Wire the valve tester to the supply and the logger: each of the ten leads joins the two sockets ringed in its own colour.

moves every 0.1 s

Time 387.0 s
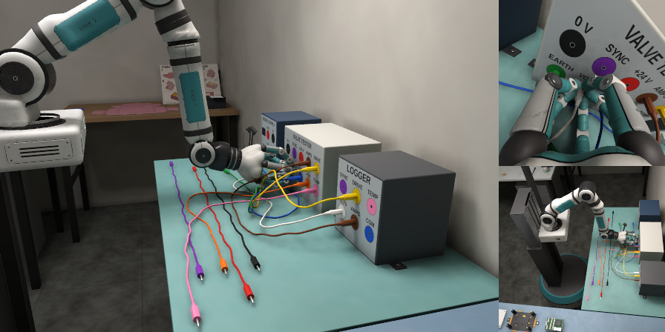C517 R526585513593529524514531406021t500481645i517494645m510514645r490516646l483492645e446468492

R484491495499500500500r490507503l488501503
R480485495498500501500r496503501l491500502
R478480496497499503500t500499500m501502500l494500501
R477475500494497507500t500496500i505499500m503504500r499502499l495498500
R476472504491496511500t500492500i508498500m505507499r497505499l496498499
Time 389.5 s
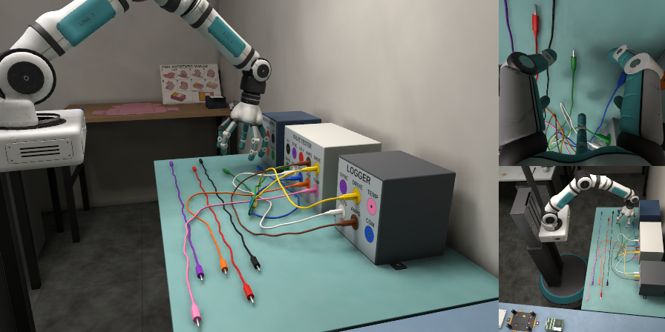C517 R492580553478597495590519461124t500430647i567478647m541557647r459557647l434479647e434461509

R501506503500497502500
R500501500
hold
hold
R503503500
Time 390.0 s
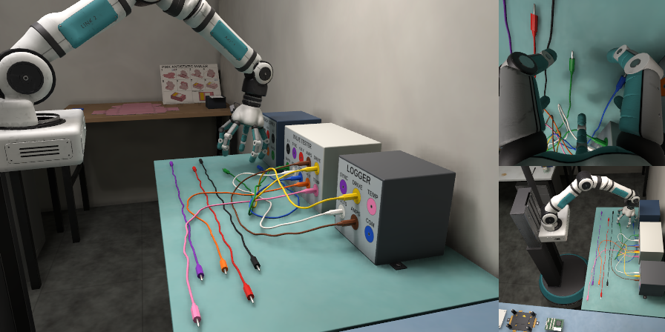C517 R492582554477597494591519463124t500430647i567478647m541557647r459557647l434479647e435464511

R506508501
R509513501
R510515501
R507514500
R503511500
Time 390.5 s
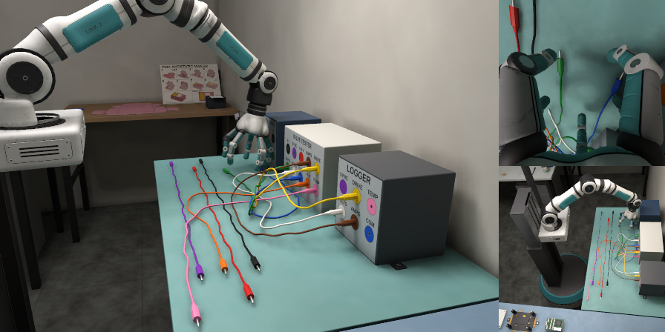C517 R496589554477597494591519463122t500430647i567478647m539554647r459557647l434479647e439470512

R502508500m502503499
R500506499m503504499
R495503498m504505499
R490501496m504505499
R484500495m503503499
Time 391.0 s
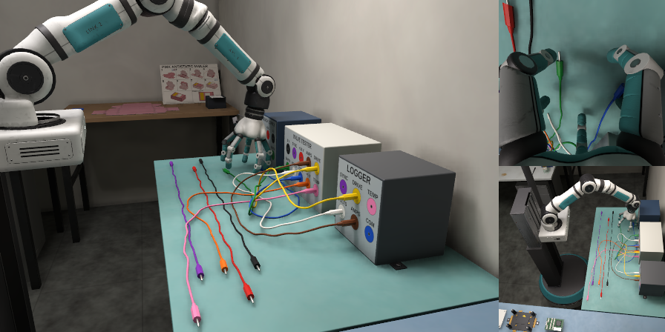C517 R494591554478597494591518462127t500430647i567478647m543561646r459557647l434479647e439470513

R481500495
R483500495m499496501
R488501496m498493502
R493502497m497491502
Rm497489502
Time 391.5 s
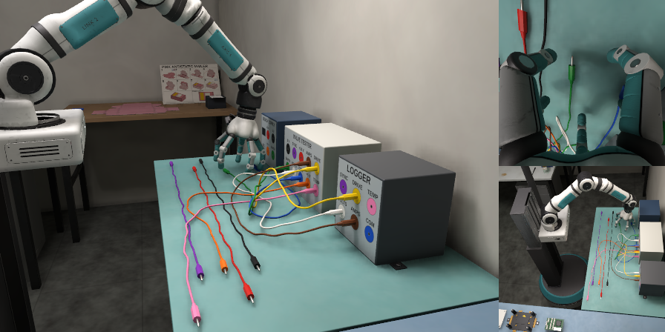C517 R489591552479598495591518462130t500430647i567478647m545565645r459557647l434479647e436465512

Rm496487502
Rm495486503
Rm495485503
R497501499t500501500i498501500m498493502r501498500l502500500
R497498499t500505500i495502500m499497501r503496500l505501500
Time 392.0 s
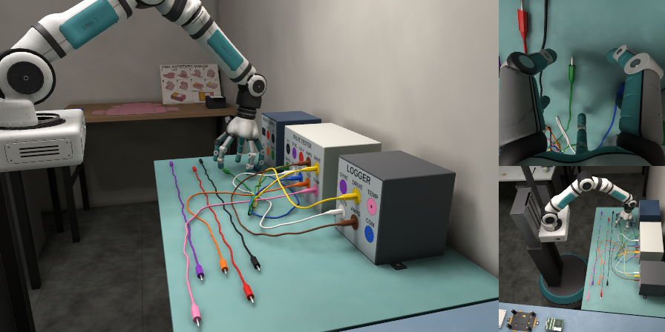C517 R488591552479598495591518462126t500430647i566479647m543560646r459556647l434479647e436465512

R498493499t500508500i491503500r505493500l508503500
R499485499500498502500t500510500i490503500r506491500l510503500
R500480498502497501500t500508500i489503500r507491500l511504500
R499480495504493499500t500505500i489504500r507491500l511504500
R501484493507488496500t500504500i489504500r507491500l511504500
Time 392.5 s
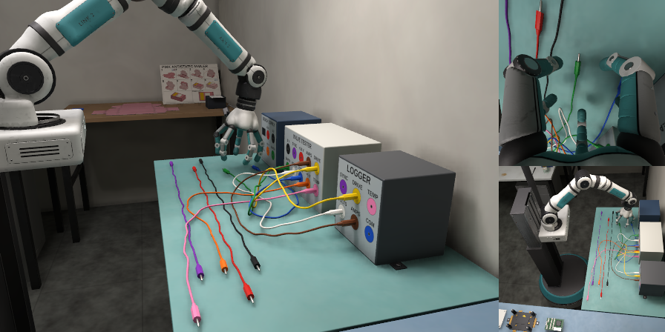C517 R488583552479598497594519471107t500442647i551483647m542559646r468544647l449484647e433461510

R506487493509484493500t500505500i489504500r507490500l511504500
R514490494510482492500t500506500i489504500r507490500l511503500
R522492496509481491500t500508500i488504500r507490500l512503500
R527494498507484491500t500510500i488504500r507490500l512503500
R522495500505489493500t500511500i488503500r507490500l512504500
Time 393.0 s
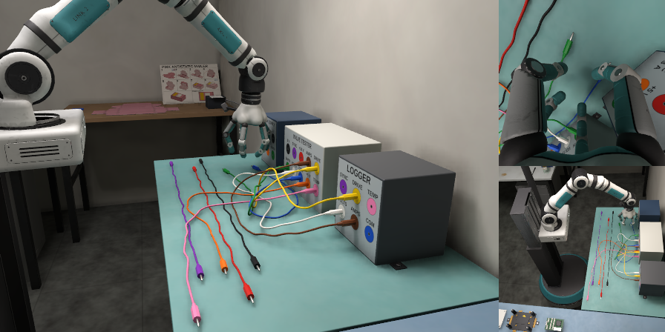C517 R499579550494599508600506503087t500454647i534489647m542559646r479529647l466489647e431456504

R514497500503493496500t500511500i489503500r507490500l511504500
R507498500t500511500i495502500m501501500r504495500l506502500
R504498500501499499500t500511500i495502500r504495500l506502500
Rt500511500i495502500
Rt500509500i498501499m501503499r501498499l502501499
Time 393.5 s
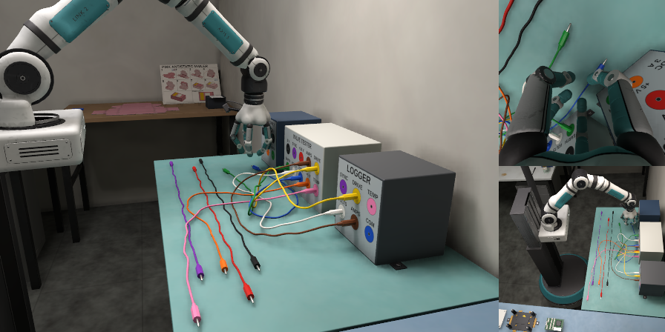C517 R501579550496599510600503509065t500471647i524492647m541554648r485521647l476492647e432456504

Rt500510496i484505493m489488499r510486493l516505493
Rt500520489i470510481m477470493r519475481l530510481
Rt500528480i461512468m468458482r524467468l539513468
Rt500524484i472509475m474466482r517477475l527509475
Rt500515492i482505486m489486493r508482485l517507485
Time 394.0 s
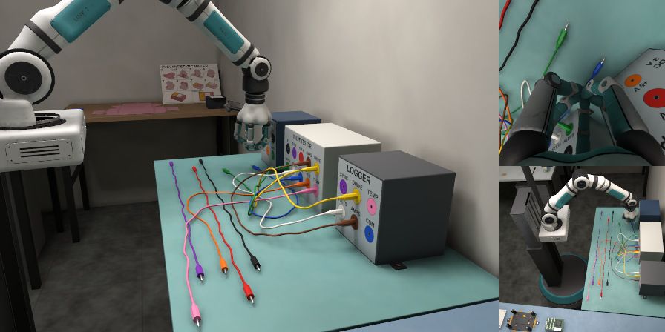C517 R502579551496599510600503508008t500490638i506500636m510514634r500508637l495499637e432456504

Rt500485509i518492510m510515512r485512510l481494510
R497498499t500485508m509513512
Ri517492509m505507509
R498499499m498497502r494506503
Rm498496500
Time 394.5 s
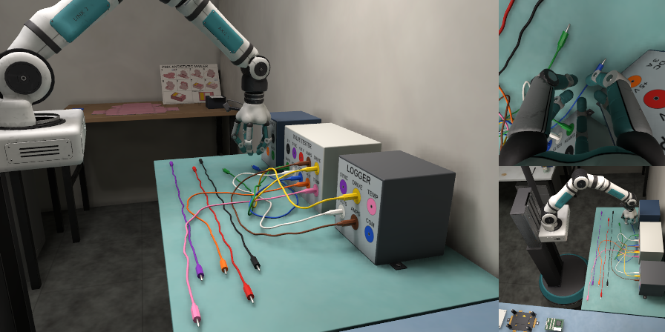C517 R501578551496599510600503508036t500476646i523492646m518524647r486519647l477493646e432456504

Ri501500500m497495499
Rt500504498i494502497m496495497r504495497l506502497
R495497498499501501500t500498500i500501499m500501499r501499499l500500499
R489495498499503502500t500481502i518495502m511516502r489515502l482494502
R478492498497507504500t500465502i535489502m521529502r478530502l465488502
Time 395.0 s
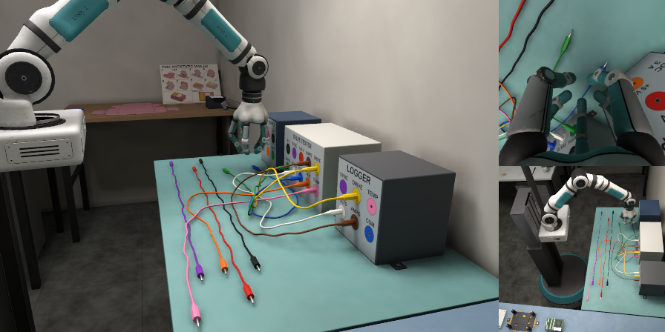C517 R498577550494599509600506505051t500465647i530490647m520528647r482525647l470491647e431455504

R468490499495511507500t500466500i535489501m520528501r478530501l465488501
R469494503493514509500i523492499m513518499
R477501507491516510500
R493509511490517510500r497504499
R508515514490517509500
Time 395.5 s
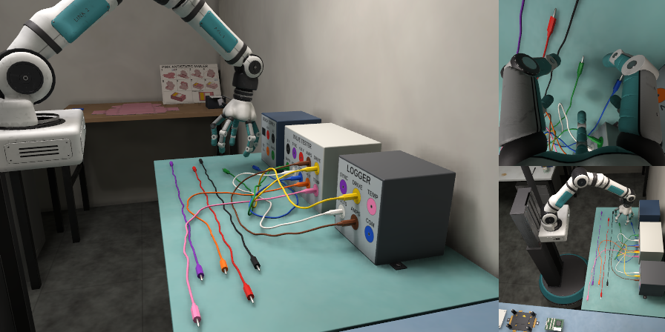C517 R487578554478598497595520474109t500437647i559481647m537551647r463550647l441481647e430457508

R514515512492513506500
R513511507495508503500
R508505503498504501500
hold
hold
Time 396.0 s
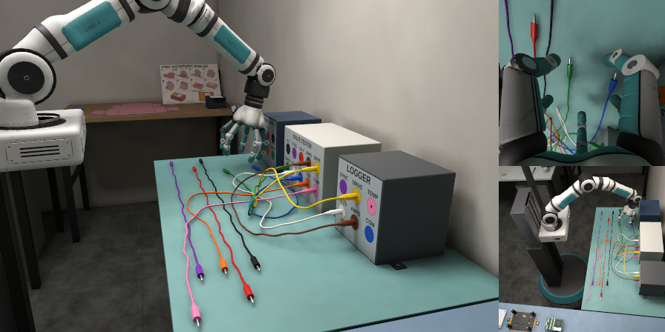C517 R492582557473596493590522463110t500437647i560480647m537551647r463551647l440481647e437468513

hold
hold
R500499499
R501499499
hold
R500499499
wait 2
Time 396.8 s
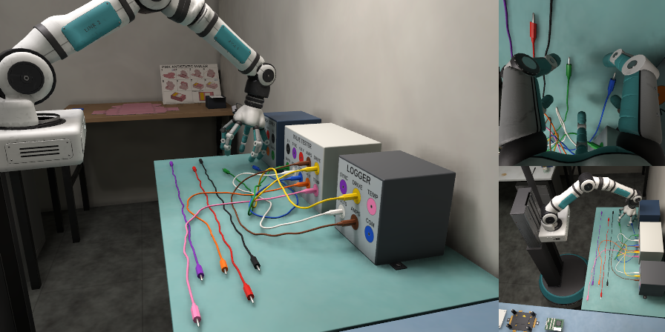C517 R492582557473596493590522463110t500437647i560480647m537551646r463551647l440481647e437468513

R501504499
R503509500
R504514500
R504515500
R502513500
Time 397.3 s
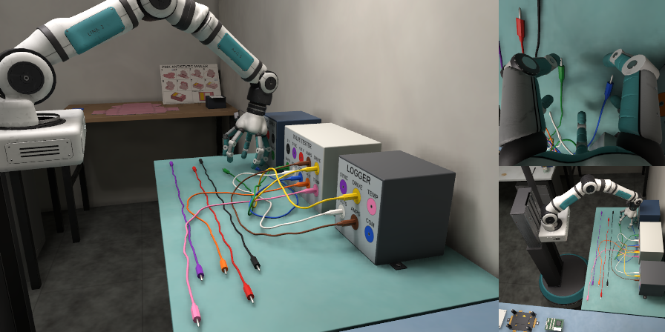C517 R494589558473596493590522463110t500437647i560480647m537551646r463551647l440481647e439473514

R500509499
R498505498
R496503497
R492500496
R488499494
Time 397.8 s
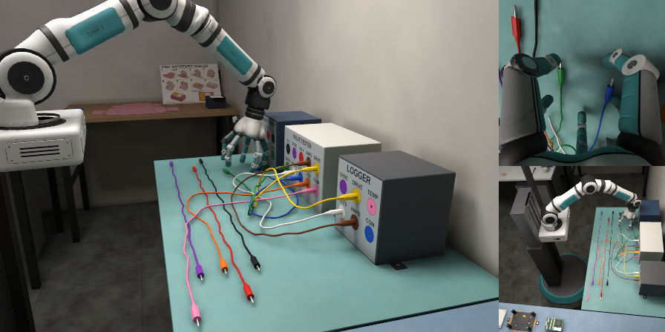C517 R492591557474596493590522463110t500437647i560480647m537551646r463551647l440481647e439473515

R487499493
R487499494
R490499495
R493499496
hold
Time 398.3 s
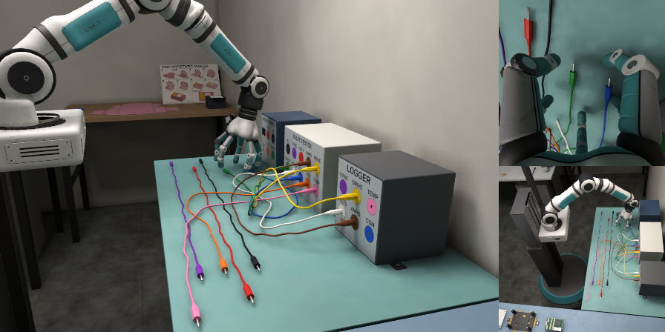C517 R487592555474596493590522463110t500437647i560480647m537551646r463551647l440481647e437468514

R498499499
R499499499
hold
Rm500499501
Rt500501500
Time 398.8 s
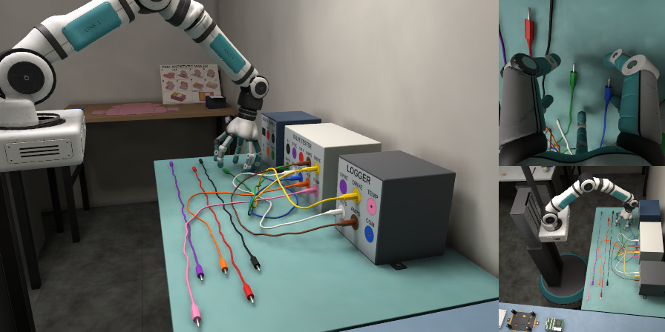C517 R487592555474596493590522463110t500437647i560480647m537551647r463551647l440481647e437468514

R500497499t500505500i496501500r502497500l504501500
R500494499t500508500i493503500m500500499r504494500l507502500
R500488500t500510500i490503500m500501500r506492500l510503500
R499483500501499499500t500511500i489504500r507491500l511504500
R498480498503495498500t500511500i489504500r507490500l511504500
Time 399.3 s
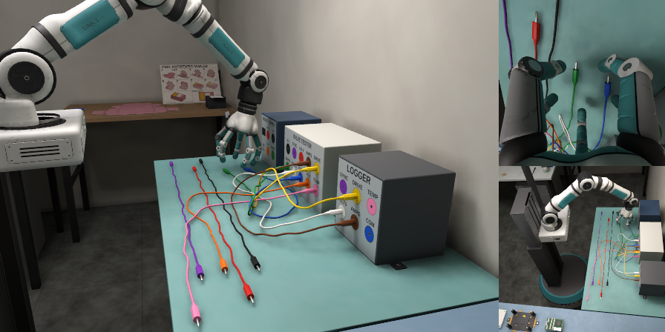C517 R487586555475597494591522465095t500450647i549484647m538552647r469542647l451484647e435466513

R497479496505491498500t500511500i489504500r507490500l511504500
R500481493507486496500t500511500i489504500r507490500l511504500
R504485491509481494500t500511500i489504500m501500500r507491500l511504500
R511489492510479493500t500511500i489503500r507491500l511504500
R518493493509479493500t500511500i489503500r507491500l511503500
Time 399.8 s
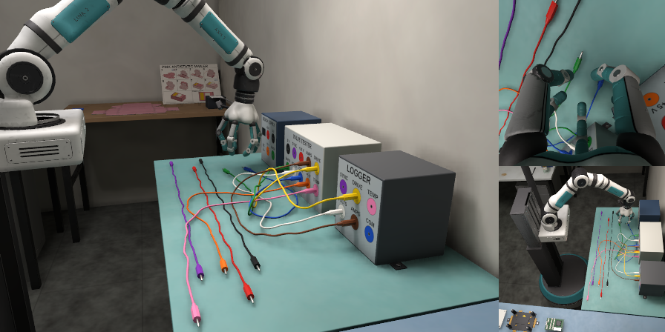C517 R490578552485599502599515498072t500467647i533490647m538552647r479528647l467490647e430456507

R524497495508480493500t500508500i489503500r507490500l512503500
R528499497507481492500t500505500i494502500m500501500r503495500l506502500
R524500499505485493500t500504500i495502500r503495500l505502500
R517500500503490495500t500507497i491503496m493492499r506493496l509503496
R508500499501495497500t500501500i499501500m500501500r501499500l502500500
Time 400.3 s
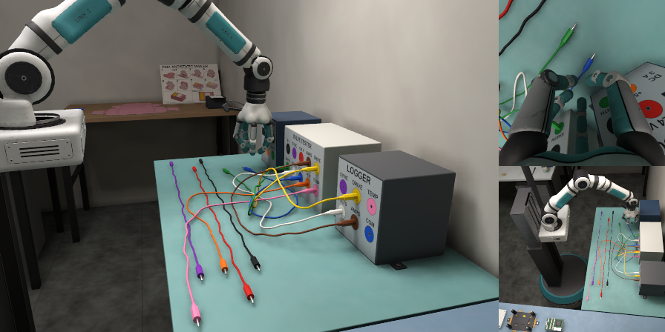C517 R502579552494599509596503526054t500478645i521493645m535548647r487518645l479493646e433458505

R502499498500498499500t500500501i501500500m499499499r501500500
Rt500498501i502499501m499500500r499502501l497499501
R500499499m496495499
Rm495493500
R500499499m494492500
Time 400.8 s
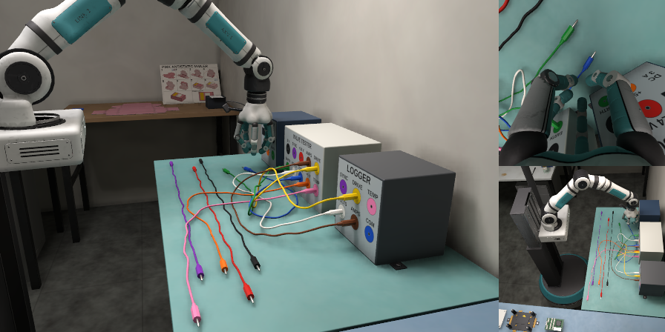C517 R503579552495600508596503527052t500476646i523493646m532543646r486520646l477492646e433458505

Rm493491500
Rm493491500
Rm493490500
Rm493490500
Rm493490500
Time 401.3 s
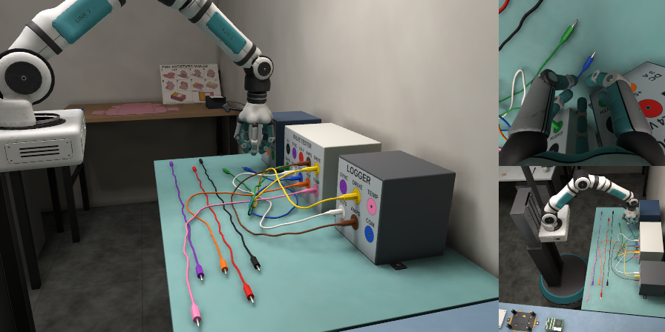C517 R503579552495600508596503527041t500476646i523493646m522530647r486520646l477492646e433458505

R498503501m493491500
R495509505501498500500i499500500m494492500r500499500l501501500
R491519510501496500500t500511496i485505493m492489494r509487493l515505493
R488527514500495500500t500500501i501500500m499499500r500500501l500500501
R489527513500496500500t500498501m499499501r498503501l497499501
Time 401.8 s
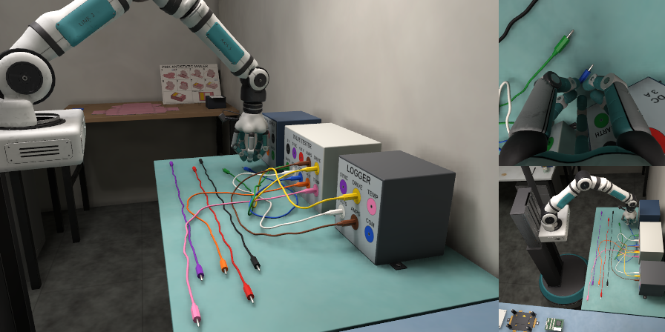C517 R499588557494599508595503532025t500480646i517494644m514519645r489515645l483494645e435462508

R492521509501497500500i508498503
R495514504
R497510501
R499506500
R499503500t500501500
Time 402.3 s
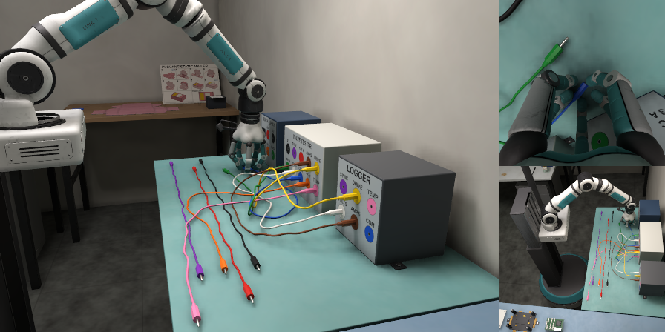C517 R497595559493599509594503534032t500476647i523493646m514519647r486520646l477493646e436466511

R498501500t500504500i497501500m497497500r502497500l504501500
R498500501t500505500i496501500m497496500
R498499501t500505500m497496500r502496500l504501500
R498499501t500505500i496501500m497495500r503496500l505501500
R498499500i496501500r499500500l500501500
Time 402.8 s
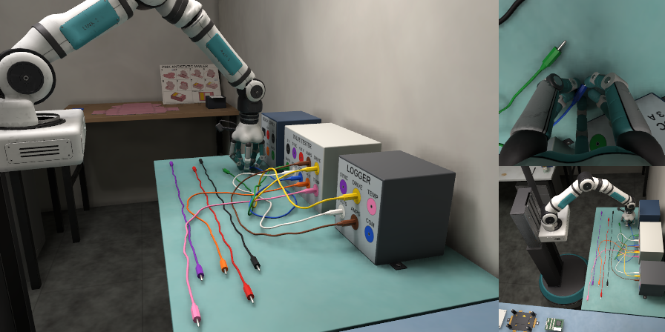C517 R497595560493599509594503534021t500483647i519494647m511514647r488517647l481493647e436466512

Ri496501500r499501500l499500500
R499498499t500502499i497501499m498497498r502496498l504502498
R499495499t500501499
R500495499t500502499r504495498l506502498
R500496499
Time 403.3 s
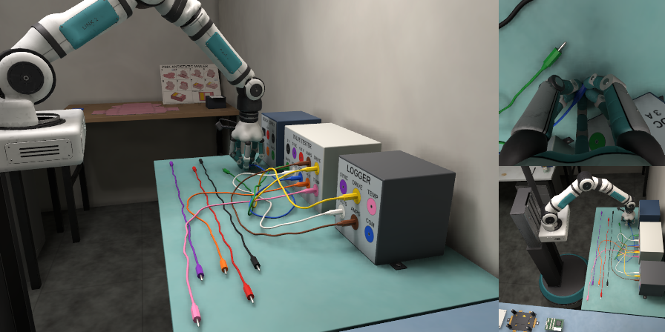C517 R496594560493599509594503534015t500486646i518495647m508511645r490516646l483493646e436465512

Rm499499500
hold
Ri497501498m499499499
R499497499t500506496i488504493m494492494r507489493l512505493
R499495499t500514491i478507485m487483486r513480485l523509485
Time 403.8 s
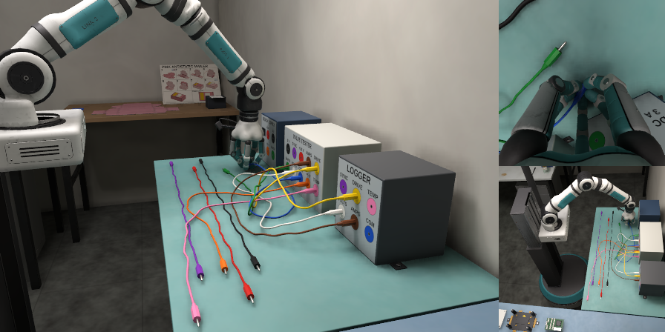C517 R496593560493599509594503534011t500488644i516495645m507510644r492514645l485493645e435465512

R501490497t500520486i470510477m483477478r518473477l530512476
R504484493t500518488i476508481m485479480r514476481l526513479
R509480487r513476482
R513480482i476508481m485480481r512476482
R510486485t500516489l525513480
